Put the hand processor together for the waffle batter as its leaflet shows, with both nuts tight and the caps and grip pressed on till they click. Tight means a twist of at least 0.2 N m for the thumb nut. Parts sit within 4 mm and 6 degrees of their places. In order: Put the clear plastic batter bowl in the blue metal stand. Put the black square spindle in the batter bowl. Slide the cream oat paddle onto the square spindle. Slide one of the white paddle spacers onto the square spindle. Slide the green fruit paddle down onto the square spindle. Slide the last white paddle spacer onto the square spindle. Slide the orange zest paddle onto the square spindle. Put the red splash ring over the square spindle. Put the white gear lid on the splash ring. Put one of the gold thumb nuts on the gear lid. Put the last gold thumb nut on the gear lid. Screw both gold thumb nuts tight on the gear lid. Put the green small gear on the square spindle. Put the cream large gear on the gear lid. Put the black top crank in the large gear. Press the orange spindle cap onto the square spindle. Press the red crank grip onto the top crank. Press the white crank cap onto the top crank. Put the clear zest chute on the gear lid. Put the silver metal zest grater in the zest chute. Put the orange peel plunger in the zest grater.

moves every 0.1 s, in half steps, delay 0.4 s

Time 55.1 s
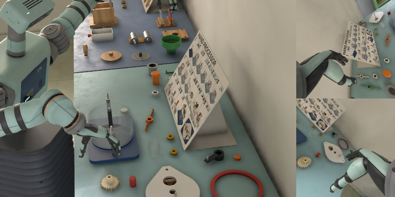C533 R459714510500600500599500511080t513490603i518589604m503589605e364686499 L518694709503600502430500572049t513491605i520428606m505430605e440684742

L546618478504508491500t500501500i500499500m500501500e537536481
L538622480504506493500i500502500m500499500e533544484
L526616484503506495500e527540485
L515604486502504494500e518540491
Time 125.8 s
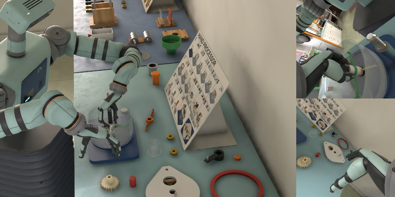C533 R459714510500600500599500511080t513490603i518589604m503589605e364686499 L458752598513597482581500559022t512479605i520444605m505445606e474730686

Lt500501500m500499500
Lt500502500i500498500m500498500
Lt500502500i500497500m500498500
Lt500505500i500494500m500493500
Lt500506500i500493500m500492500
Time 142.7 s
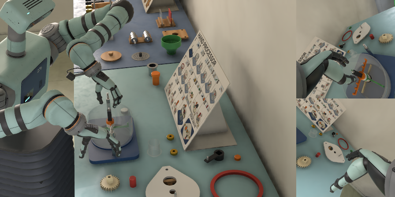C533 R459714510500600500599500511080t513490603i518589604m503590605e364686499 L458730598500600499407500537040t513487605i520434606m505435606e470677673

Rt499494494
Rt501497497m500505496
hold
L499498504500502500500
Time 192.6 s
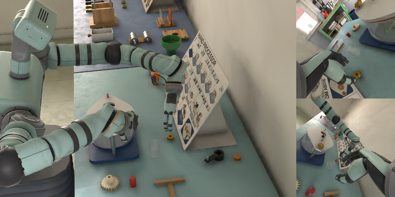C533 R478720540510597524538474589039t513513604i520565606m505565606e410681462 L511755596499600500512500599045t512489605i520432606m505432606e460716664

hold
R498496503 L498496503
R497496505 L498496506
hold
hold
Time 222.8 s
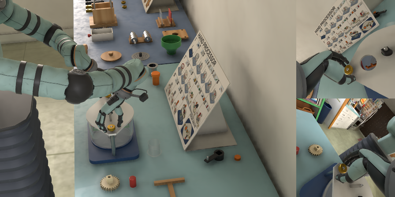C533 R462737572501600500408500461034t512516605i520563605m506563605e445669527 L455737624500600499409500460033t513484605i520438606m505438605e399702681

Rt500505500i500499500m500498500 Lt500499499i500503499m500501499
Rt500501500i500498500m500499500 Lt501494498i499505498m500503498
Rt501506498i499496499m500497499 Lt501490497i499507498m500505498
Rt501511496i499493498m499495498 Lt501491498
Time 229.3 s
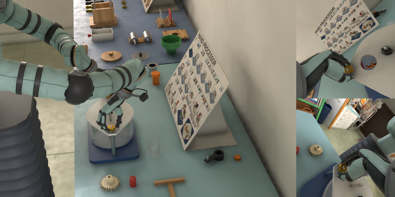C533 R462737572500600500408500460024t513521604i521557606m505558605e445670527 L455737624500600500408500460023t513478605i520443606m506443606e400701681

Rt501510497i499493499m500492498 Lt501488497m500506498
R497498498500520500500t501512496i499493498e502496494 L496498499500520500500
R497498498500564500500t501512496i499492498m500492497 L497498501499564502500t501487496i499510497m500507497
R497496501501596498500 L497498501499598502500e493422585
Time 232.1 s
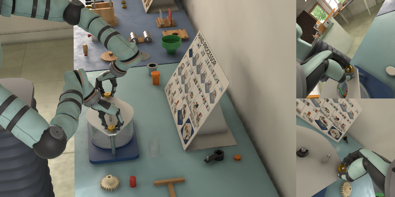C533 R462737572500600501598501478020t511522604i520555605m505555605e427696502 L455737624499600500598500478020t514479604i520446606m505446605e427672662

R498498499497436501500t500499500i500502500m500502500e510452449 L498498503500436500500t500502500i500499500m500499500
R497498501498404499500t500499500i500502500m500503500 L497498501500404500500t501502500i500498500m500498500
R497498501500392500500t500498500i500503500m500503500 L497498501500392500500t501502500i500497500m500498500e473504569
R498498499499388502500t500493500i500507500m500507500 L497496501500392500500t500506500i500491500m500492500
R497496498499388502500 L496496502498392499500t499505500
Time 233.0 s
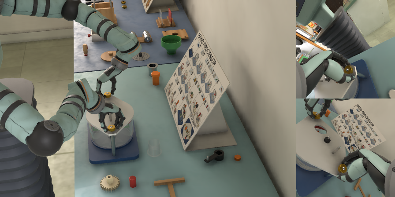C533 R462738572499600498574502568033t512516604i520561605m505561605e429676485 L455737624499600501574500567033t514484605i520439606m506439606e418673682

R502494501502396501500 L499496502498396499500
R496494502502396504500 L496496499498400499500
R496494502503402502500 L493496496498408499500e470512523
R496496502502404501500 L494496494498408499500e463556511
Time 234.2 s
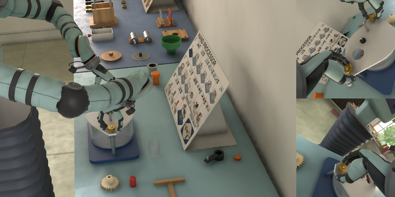C533 R462737571500600500402500521038t513514604i520564605m505565605e444671515 L455738624498600499402498521038t513486605i520435606m506436606e400686696

hold
hold
Rt500505500i500496500m500495500 Lt500493500i500507500m500505500
hold
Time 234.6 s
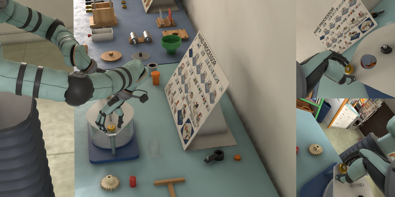C533 R462737572501600500408501460038t513514604i520564605m505565605e445670527 L455737624500600499408500461038t513486605i520435606m506436606e401699683

Rt500505500i500496500m500495500 Lt500494500i500508500m500506500
Rt500504500i500496500m500495500 Lt500495500i500508500m500506500
Rt500504500i500496500m500496500 Lt500495500i500508500m500506500
Rt500504500i500496500m500501500 Lt499500500i500502499m500506500
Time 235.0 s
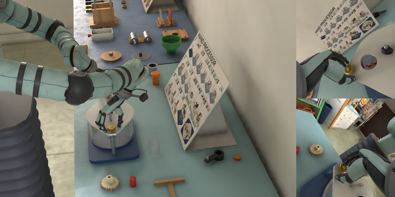C533 R462737572501600500408501460033t513516604i520562605m505562605e445670527 L455737624501600500408501461032t513483605i520439606m506438606e401699683

Rt500504500i500501500m500501500 Lt500497499i499506498m500502499
Rt500499500i499500500m500499500 Lt500491498i498509498m500503498
Rt500504499i499497499m500496499 Lt501486496i498511497m500505497
Rt501509498i499494499m500494499
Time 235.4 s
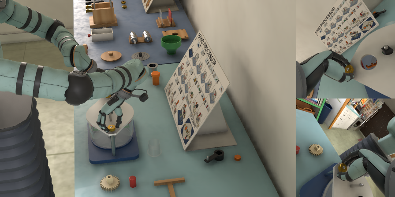C533 R462737572501600500408501460024t513521604i520558605m505558605e445670527 L455737624501600500408501461022t513479605i521444607m506444606e401699683

R497496498500520500500m500495498 L497498498500520500500t501486496
R496496499502564501500e500498468 L497498498501564503500i498511497m499506498
R496496499502596501500 L497498498501596503500t502486496
R497496498500608500500t501510497m500496499 L496498499499608502500
R497496498502610501500t500509497 L494498498499610502500
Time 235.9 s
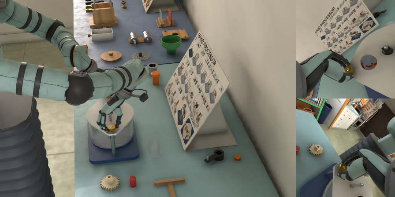C533 R462737572501600500408500462021t513523604i520557605m505557605e445670526 L455737624501600500407501463020t513477604i521445606m506445605e401698684

R496496499502610501500t501510497 L493498500499612502500
R496496499502606501500t501512497i499495499m500496499e473496414 L493498500497608501500e528410516
R497496501503598499500t502513497i499494499m500495499 L494498501497598501500
R496496499501592498500 L498498503499590502500
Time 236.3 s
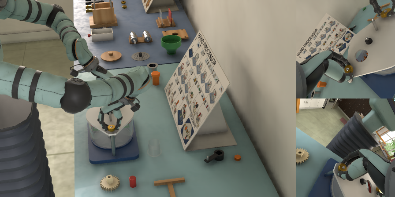C533 R462737572500600499406501533021t513523604i520557605m505556605e443671510 L455738624499600501405499533019t512477604i520445606m505445605e400682698

R497498498501594498500 L498498503499592502500e527506475
R498498499501596498500m499495498 L496498502499598502500
R497498501500590500500 L496496499497594501500
R495498504502582501500e480518477 L496498499499586502500t504488497
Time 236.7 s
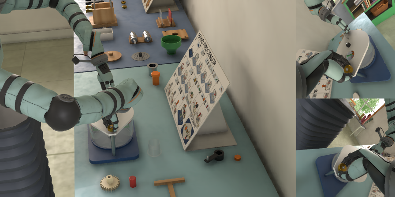C533 R462737571500600499457501590020t513523604i520557605m506556605e437669493 L455738624500600501456499590019t511477604i521445606m504444605e406666699

R495498504500582500500e464574478 L496498499501584503500
R497498501498596499500 L496496499502594501500
R497498501499606497500 L494498501501604498500
R499498502501610496500 L496498502501608498500
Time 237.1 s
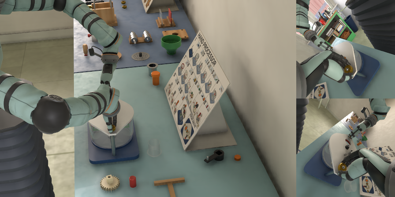C533 R462737571500600499525501597020t513523604i520557605m505556605e433665485 L455737624501600500525500597019t511477604i520445606m504444605e413672690

R499498502499612497500 L496496502502608501500
R499498502497612498500 L498498503503608499500
R501498503497598498500 L498498503503598499500
R501496503497556498500 L499496502503558499500t501487497i499508498m501503499
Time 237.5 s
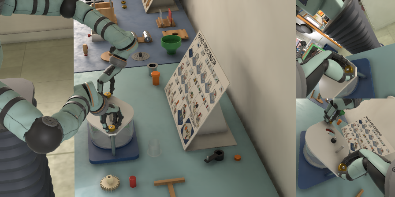C533 R462737571499600500584501555020t512523604i520556605m505556605e428683488 L455737623501600499584500554020t513478605i520446606m504446605e423672675

R499496502496518499500 Lt501485496i499508497
R499498502496504499500 Lt501486497
L499498502500500500500t501488497i499507498m500502499
Ri500495498m500497499 Lt502487497i498508498m500503499
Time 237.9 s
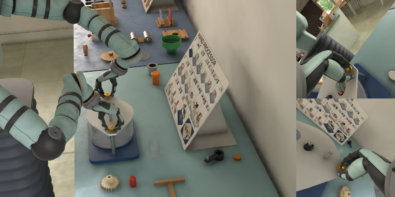C533 R462737571500600501599501487020t513523605i520556605m505555605e427696500 L455737624500600499599500487020t513479605i520447606m505447605e427671664

Rt503514496 Lt501488497
Rt502510498i499496499m500498500 Lt501492498i499505498m500502499
R500496500499494502500t501503499i499499500m500499500 L498498503500496500500t500498500i500502500m500501500
R500498500499482502500t500499500i500501501m500501500 L496498502500482500500t500501500i501500500m500499500
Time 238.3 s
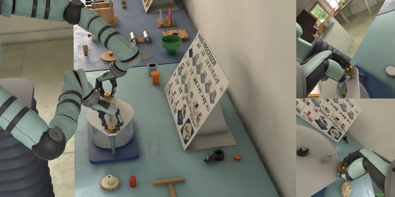C533 R462737572500600500598500478020t512523604i520556605m505556605e426698503 L455737623500600499598500479020t513478605i520446606m505445605e427671662

R499498502498444499500t500499500i500501500 L497498501501444498500t500501500i500499500m500498500
R499498502498408499500t500499500i500502500m500502500e510432427 L497498501500408500500t501501500i500498500m500498500e485500548
R498498499500394500500t500498500i500503500m500503500 L497496501500394500500t501502500i500497500m500497500
R497496498499390502500t500494500i500506500m500506500 L497496501500392500500t501505500i500492500m500494500
R496496499499388502500t500493500i500506500m500506500 L496498502498392499500t500506500i500491499m500493500
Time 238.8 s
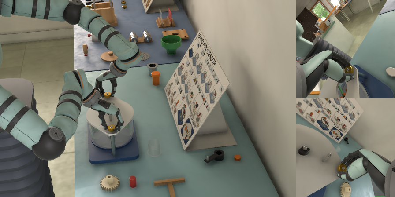C533 R462737572500600500600500490023t512521605i520557606m505556605e427694498 L455737623500600500600500491023t512480605i521445606m505444605e427671665

R498498499502392501500t500495500 L498498503498394499500t500504500
R498496499503402502500t500498500e535410505 L499496502498402499500m500497500e453496570
R502494497502414501500m501501500 L497496501497412498500i499500500
R507494497500414500500e520482523 L497498501498410499500
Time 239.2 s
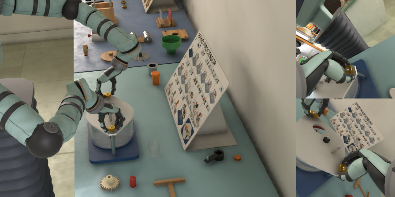C533 R461738572500600498576501565032t512517605i520561606m505561605e429677485 L455738623500600501576499565032t513484605i521439606m505440605e419672681

R503496499500404500500 L499498502498402499500
R496496502502400504500 L497496501498402499500
R496494502502404504500 L494496498498408499500e479488524
R497496501502410501500 L493496496498412499500e466538518
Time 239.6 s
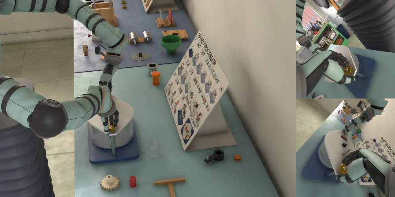C533 R462738571501600499515501599038t512513605i520564606m505564605e435665487 L455738624500600501514499599039t513486605i520435605m505435605e410670695

R499498502500404500500 L495496497498406499500
R498496503500394500500 L498496499499396497500
R496496502499392502500 L501496498501392496500
R497496501497390501500 L501494498501390496500
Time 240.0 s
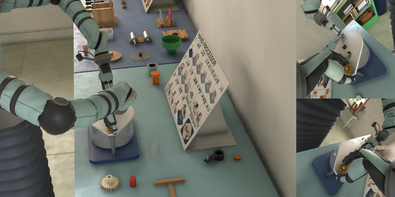C533 R462737571500600500445500584038t512513605i520564606m506564605e439671498 L455738624499600502445498584038t513487605i520436606m505435605e404670701

R498496499498390499500e514488589 L499496497501390496500
R498496499498396499500 L498496496502396497500
R498496499498432499500 L498494496504432498500
R497496501498474499500
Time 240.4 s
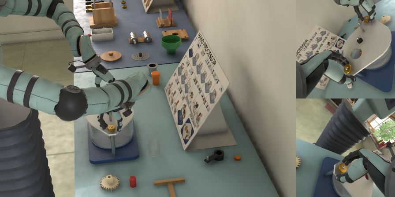C533 R462737572500600501402499520038t512513605i520564606m506564605e444671518 L455738624498600500402498520038t513487605i520436606m505435605e401686694

hold
L497498498501500498500
hold
Rt500503500i500497500m500498500 Lt500497500i500503500m500502500
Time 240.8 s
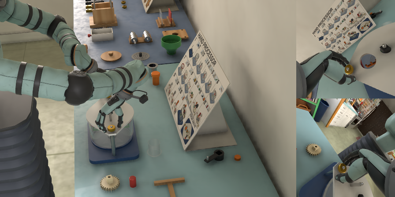C533 R462737572500600501408500461038t512513605i520564606m506564605e445670527 L455737624499600499408499460038t513487605i520436606m505435605e403696683

Rt500506500i500495500m500495500 Lt500494500i500505500m500505500
Ri500494500 Li500506500m500505500
Rt500506500i500494500m500495500 Lt500494500i500506500m500505500
Rt500505500i500494500m500495500 Lt500495500i500506500m500505500
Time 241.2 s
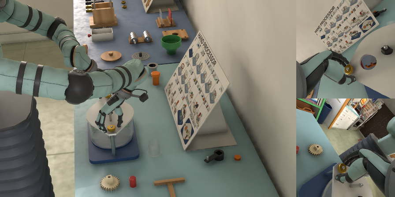C533 R462737572500600500408500460038t512514605i520564606m506564605e445670527 L455737624500600500408500460038t513487605i520436606m505435605e403697683

Rt500505500i500496500m500495500 Lt500495500i500501500m500505500
Rt500505499i500500499m500498500 Lt500495500m500505500
Rt500503499i500496499 Lt500497499i500504499m500501499
Rt501508498i499493499m499497499 Lt500492497i499508498m500503498
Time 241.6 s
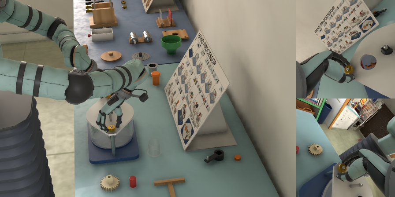C533 R462737572500600500408500460025t513520605i520558606m506558605e445670527 L455737624500600500408500460026t513480605i520442606m505441605e403697683

Rt501513496i499491498m499494497 Lt500490497i499508498m500505498
R498498499500504500500t501513496m500493497 L498496499500504500500
R497498498500542500500t502514496i499491497 L497498501500540500500
R498498496500584500500 L497498501500584500500
R499498497500604500500 L496498499500606500500t501489497i499508498m500505498
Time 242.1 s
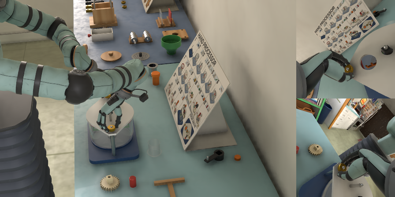C533 R462737572500600500408500460021t512523604i520556606m505556605e445670527 L455738624500600500408500460021t513477604i520443605m505444605e403697683

R499498497501610498500i498492498e487504416 L496498499499612502500t501487497e490420565
R498498496501610498500 L496498499499612502500i499509498m500506498
R498498496500608500500 L494498498497610501500
R498498496502600501500 L496498499496600502500e535410505
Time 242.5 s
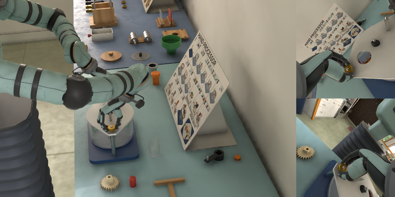C533 R462737572500600500401500512020t512523604i521556605m506556605e444671518 L455738624500600501401500511020t513477604i520443605m505444605e401686694

R498498496503590499500 L496498502497588501500
R498498496501590498500 L498498503500586500500t505488497m500508497e528480480
R498498496500596500500 L499498502500594500500
R498498499501598498500 L497498501498600503500
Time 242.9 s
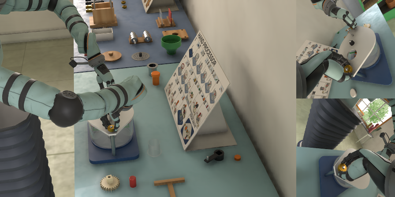C533 R462738572500600499440501580020t512523604i520556605m506555604e439671499 L455738624500600501441499581020t510476604i520444605m505443605e405668700

R496500499501592498500 L496498499498594503500
R493498500503582499500e474536475 L496498499499584502500
R494498501502586501500e462584481 L496498499500588500500
R496500499500600500500 L496498499501598498500
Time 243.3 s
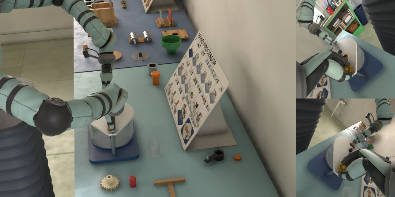C533 R462738571500600498507502600020t512524604i520557606m506556604e435665488 L455738624500600500507500600020t512476604i520444606m506443605e410668694

R497498501499608497500 L496498499503606499500
R499498502499612497500 L496496502503610499500
R499498502499612497500t504514497i499490498m499495499 L496496502502610501500t503486496i499506498m500505498
R498498503498610496500 L497498501503608499500e528490427
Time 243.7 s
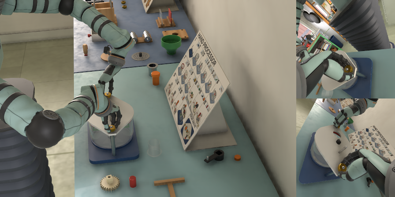C533 R462738571498600499561502579020t511523604i520556606m506555604e430672484 L455738624500600499562501578020t513477605i520445606m505444605e417671686

R498498503497584498500 L497498501503584499500
R498498503497538498500 L498496503503540499500
R498498503497510498500 Lt499485496m500503499
hold
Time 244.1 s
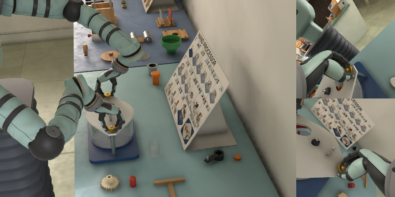C533 R462737571499600501600501496020t512522605i521554606m505554604e427693497 L455738623499600499600500496020t515479605i520446605m505446604e427670665

hold
R499498502497496501500t503508499i499496499m500499500 L496498502501494498500t500493498i499503499m500502499
R499498502499486502500t501500500i500501500m500499500 L496498502501484498500t501500500i500501500m500501500
R499500502500448500500t500499500m500501500 L496498502500446500500t501501500i500499500m500499500
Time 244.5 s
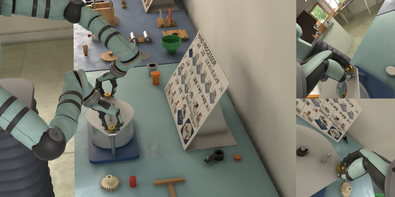C533 R462737571500600501598500479019t511522605i521554606m505554605e426697502 L455738623499600500598501478020t515478605i520445605m506445605e428670662

R497500501500408500500t500499500i500502500m500502500 L497498501500408500500t501501500i500498500m500498500
R497498501500390500500t500498500i500502500m500503500e507420422 L499498502501392498500t501501500i500497500m500497500
R497496501500386500500t500498500i500503500m500503500 L498498503501388498500t501502500i500497500m500497500
R496496499500388500500t500493499i500509499m500508500 L497496505500388500500t500506500i500492500m500493500e457502585
